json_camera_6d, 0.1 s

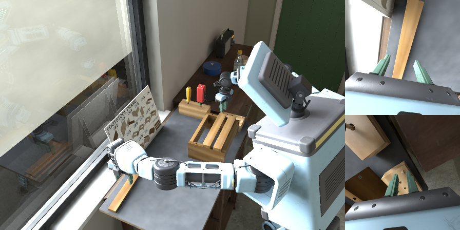R 310 -38 1873, 4 79 62, 72 -45 53, 22. L -232 308 1471, 5 78 63, 92 21 -34, 64. Base. Camera 2078, -4 -78 -62
{"right": {"position": [0.310, -0.038, 1.873], "rotation": [-0.693, -0.425, 0.582, 0.720, -0.450, 0.529], "gripper": 0.022}, "left": {"position": [-0.232, 0.308, 1.471], "rotation": [0.398, -0.590, 0.702, 0.916, 0.215, -0.339], "gripper": 0.064}, "base": [0.000, 0.000, 0.000]}

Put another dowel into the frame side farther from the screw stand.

{"right": {"position": [0.310, -0.036, 1.876], "rotation": [-0.693, -0.425, 0.582, 0.720, -0.450, 0.529], "gripper": 0.022}, "left": {"position": [-0.232, 0.308, 1.472], "rotation": [0.398, -0.590, 0.703, 0.916, 0.215, -0.339], "gripper": 0.064}, "base": [0.000, 0.000, 0.000]}
